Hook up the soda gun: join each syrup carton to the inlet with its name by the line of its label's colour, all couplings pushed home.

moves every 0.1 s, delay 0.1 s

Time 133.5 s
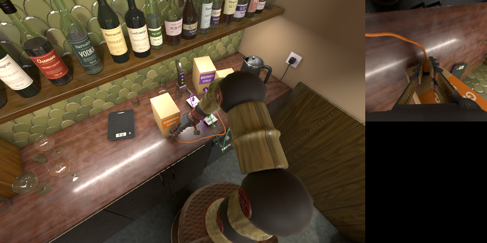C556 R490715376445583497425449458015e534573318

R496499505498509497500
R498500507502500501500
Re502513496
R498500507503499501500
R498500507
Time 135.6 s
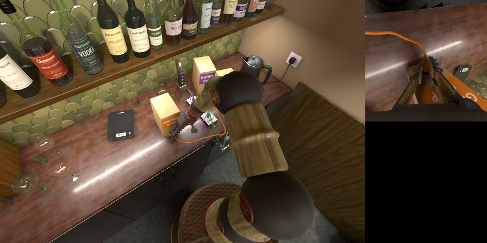C556 R489715376450587496421453460015e532573317

R496499502509501483500
R496500502510501482500
R497500502510500483500
R497500502509500486500
R498501504503500497500
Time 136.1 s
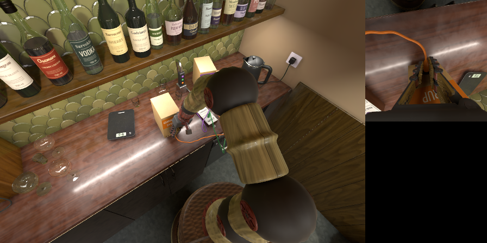C556 R489714377474596507412479457015e525565312

R500501505497500509500
R500500506496500512500
hold
hold
hold
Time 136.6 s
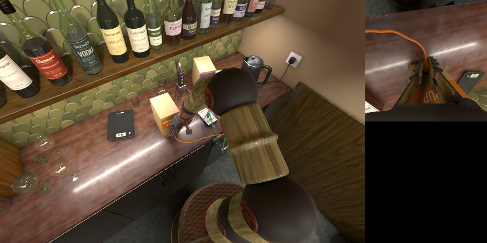C556 R488714376469595505414474456015e525567312

R499501506497501507500
R500501507493500515500
R500501508491500519500
R500501508493501515500
R498500507499502503500
